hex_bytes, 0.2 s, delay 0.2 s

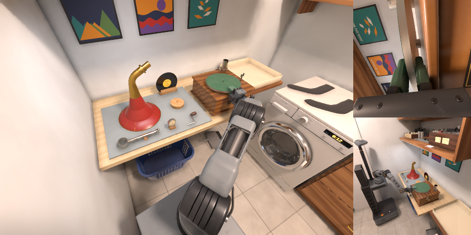R 345 542 773, -31 0 95, 0 100 1, 16. Base. Camera 714, 0 72 70, 100 0 0

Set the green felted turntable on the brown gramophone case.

7C97D66DF81A7C67DBBD8800800800
